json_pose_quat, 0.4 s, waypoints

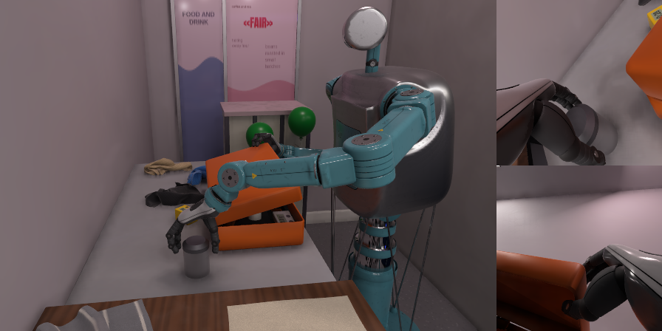R 391 -227 955, 68 70 -19, 27 -1 96, 34, tips 15 22 124, 21 70 125, 4 71 125. L 637 297 868, 1 0 -100, -96 27 0, 80, tips 15 1 124, 22 -94 126, 4 -94 126. Base. Camera 626 1099 1340, -14 -94 -31, -99 15 0
{"right": {"position": [0.391, -0.227, 0.955], "rotation": [0.179, 0.360, 0.681, 0.612], "gripper": 0.034, "thumb": [0.015, 0.022, 0.124], "index": [0.021, 0.070, 0.125], "middle": [0.004, 0.071, 0.125]}, "left": {"position": [0.637, 0.297, 0.868], "rotation": [0.002, -0.605, 0.796, -0.001], "gripper": 0.080, "thumb": [0.015, 0.001, 0.124], "index": [0.022, -0.094, 0.126], "middle": [0.004, -0.094, 0.126]}, "base": [0.000, 0.000, 0.000]}

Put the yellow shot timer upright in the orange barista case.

{"right": {"position": [0.391, -0.227, 0.956], "rotation": [0.178, 0.360, 0.683, 0.610], "gripper": 0.018, "thumb": [0.016, 0.031, 0.123], "index": [0.021, 0.064, 0.124], "middle": [0.004, 0.067, 0.124]}, "left": {"position": [0.637, 0.297, 0.886], "gripper": 0.081, "index": [0.021, -0.094, 0.126], "middle": [0.004, -0.095, 0.126]}}
